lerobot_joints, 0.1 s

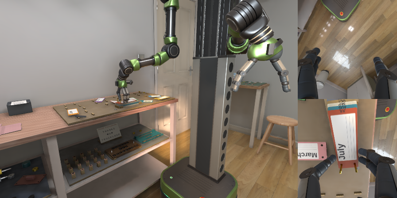R joints 15 -7 86 -40 -72 -95, 395 -373 62, 0 0 -100, 0 100 0, 54, tips 0 -36 145, 12 35 146, -12 35 146. L joints 22 -12 116 -42 -110 -89, 321 391 213, 0 0 -100, -58 82 0, 126, tips 0 75 145, 12 -74 147, -12 -74 147. Torso joints 839. Base. Camera 916 531 295, -63 -75 -22, -76 65 -3
{"right_j1.pos": 14.7, "right_j2.pos": -6.7, "right_j3.pos": 86.4, "right_j4.pos": -40.4, "right_j5.pos": -72.5, "right_j6.pos": -94.6, "right_grip.pos": 43, "right_thumb_x.pos": 0.0, "right_thumb_y.pos": -36.3, "right_thumb_z.pos": 145.1, "right_index_x.pos": 11.5, "right_index_y.pos": 34.8, "right_index_z.pos": 146.5, "right_middle_x.pos": -11.5, "right_middle_y.pos": 34.9, "right_middle_z.pos": 146.3, "left_j1.pos": 21.8, "left_j2.pos": -11.6, "left_j3.pos": 116.4, "left_j4.pos": -41.7, "left_j5.pos": -109.9, "left_j6.pos": -89.4, "left_grip.pos": 100, "left_thumb_x.pos": 0.0, "left_thumb_y.pos": 75.2, "left_thumb_z.pos": 145.4, "left_index_x.pos": 11.5, "left_index_y.pos": -74.1, "left_index_z.pos": 146.5, "left_middle_x.pos": -11.5, "left_middle_y.pos": -74.1, "left_middle_z.pos": 146.5, "t1.pos": 839.1, "forward.pos": 0.0, "left.pos": 0.0, "turn_left.pos": 0.0}

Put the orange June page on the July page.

{"right_j1.pos": 14.8, "right_j2.pos": -7.3, "right_j3.pos": 88.9, "right_j4.pos": -40.0, "right_j5.pos": -73.9, "right_j6.pos": -96.0, "right_grip.pos": 41, "right_thumb_x.pos": 0.0, "right_thumb_y.pos": -34.4, "right_thumb_z.pos": 145.1, "right_index_x.pos": 11.5, "right_index_y.pos": 33.8, "right_index_z.pos": 146.5, "right_middle_x.pos": -11.5, "right_middle_y.pos": 33.9, "right_middle_z.pos": 146.3, "left_j1.pos": 21.8, "left_j2.pos": -11.6, "left_j3.pos": 116.4, "left_j4.pos": -41.7, "left_j5.pos": -109.9, "left_j6.pos": -89.4, "left_grip.pos": 100, "left_thumb_x.pos": 0.0, "left_thumb_y.pos": 75.2, "left_thumb_z.pos": 145.4, "left_index_x.pos": 11.5, "left_index_y.pos": -74.1, "left_index_z.pos": 146.5, "left_middle_x.pos": -11.5, "left_middle_y.pos": -74.1, "left_middle_z.pos": 146.5, "t1.pos": 839.2, "forward.pos": 0.0, "left.pos": 0.0, "turn_left.pos": 0.0}
